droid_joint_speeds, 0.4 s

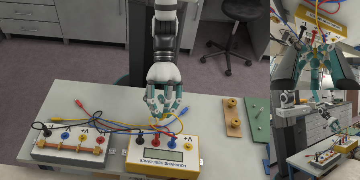R joints -22 38 122 5 -26 -55, 623 224 163, 68 24 -69, 14 89 44, 23, tips 0 -26 146, 25 -8 147, 9 7 145, 12 -17 93, -9 -6 145. Torso joints 786. Base. Camera 1047 287 739, -63 -22 -75, -34 94 1

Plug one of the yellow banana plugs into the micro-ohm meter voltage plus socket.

[-0.46, 0.26, -0.19, 0.61, -0.62, 0.26, 0.87, 0.000, 0.000, 0.000, 0.000, 0.000, 0.000, 0.000, 0.000, 0.000, 0.000, 0.000, 0.000, 0.000, 0.000, 0.000, 0.000, 0.000, 0.000, 0.000]
